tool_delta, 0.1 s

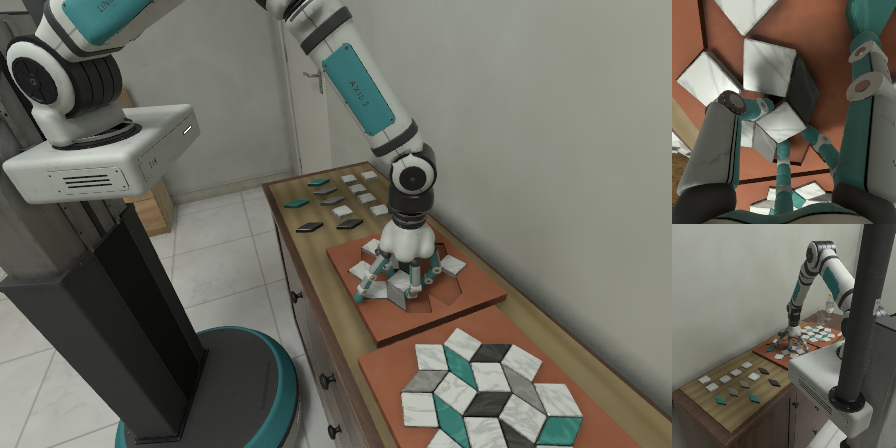R 111 475 474, 0 100 1, 69 0 -72, 48, tips 0 -33 146, 101 -33 139, 19 25 146, -19 25 147, -100 -33 139. Base. Camera 1315, -4 57 82, 100 6 0

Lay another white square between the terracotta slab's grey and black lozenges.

R500500501500500500501t500500501i499500500m500501500r500501500l500500501 B500500500
